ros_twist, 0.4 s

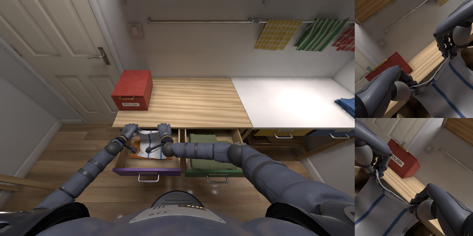R 541 106 163, 50 14 -85, 82 23 52, 0, tips 13 42 124, 22 51 126, 3 52 126, -13 47 122, -27 49 110. L 540 255 160, 50 -14 -86, -82 24 -52, 0, tips 15 -40 125, 22 -52 126, 3 -51 126, -12 -47 122, -27 -49 109. Base. Head 0 52. Camera 126 0 830, 62 0 -79, 0 -100 0

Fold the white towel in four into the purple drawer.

right_twist: {linear: {x: -0.025, y: 0.001, z: -0.063}, angular: {x: -0.02, y: 0.05, z: -0.03}}
right_gripper: {position: 0.000}
right_thumb: {thumb_x: 0.000, thumb_y: 0.000, thumb_z: 0.000}
right_index: {index_x: 0.000, index_y: 0.000, index_z: 0.000}
right_middle: {middle_x: 0.000, middle_y: 0.000, middle_z: 0.000}
right_ring: {ring_x: 0.000, ring_y: 0.000, ring_z: 0.000}
right_little: {little_x: 0.000, little_y: 0.000, little_z: 0.000}
left_twist: {linear: {x: -0.018, y: -0.002, z: -0.063}, angular: {x: -0.01, y: 0.05, z: -0.02}}
left_gripper: {position: 0.000}
left_thumb: {thumb_x: 0.000, thumb_y: 0.000, thumb_z: 0.000}
left_index: {index_x: 0.000, index_y: 0.000, index_z: 0.000}
left_middle: {middle_x: 0.000, middle_y: 0.000, middle_z: 0.000}
left_ring: {ring_x: 0.000, ring_y: 0.000, ring_z: 0.000}
left_little: {little_x: 0.000, little_y: 0.000, little_z: 0.000}
cmd_vel: {linear: {x: 0.000, y: 0.000}, angular: {z: 0.000}}
head: {pan: 0.00, tilt: 0.00}
